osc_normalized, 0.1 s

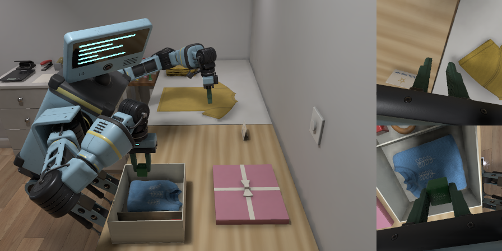R 356 -351 949, 0 0 -100, -100 1 0, 33. L 590 182 940, 7 -10 -99, 0 99 -10, 26. Base. Camera 569 -1177 1581, -6 87 -50, 100 4 -4

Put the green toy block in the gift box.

[-0.013, -0.103, -0.001, 0.000, 0.007, 0.003, 0.46, 0.000, 0.000, 0.000, 0.000, 0.000, 0.000, 0.53, 0.000, 0.000, 0.000]
